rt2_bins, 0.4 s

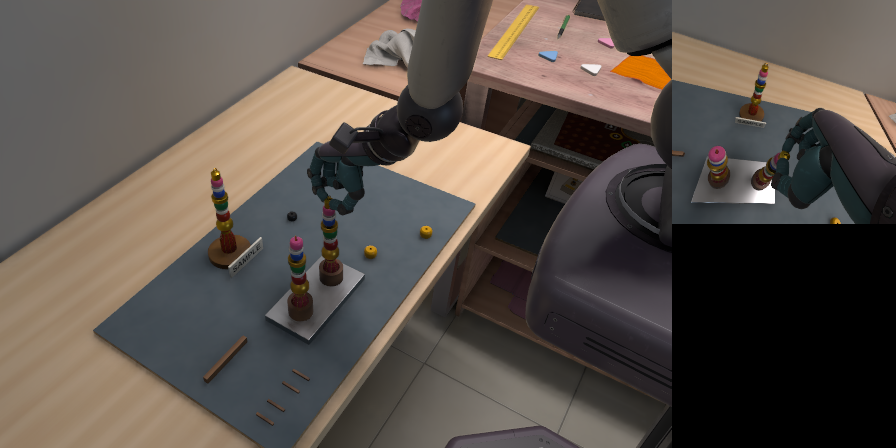R 468 58 936, 7 25 -97, 97 -26 0, 3, tips 18 34 106, 18 58 107, 6 45 63, -10 43 56, -22 42 51. Base. Camera 60 566 1512, 45 -58 -68, -79 -61 -1

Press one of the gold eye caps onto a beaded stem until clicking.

0 129 128 137 128 128 128 255 128 128 128 128 128 128 128 128 128 128 128 128 128 128 128 128 128 128
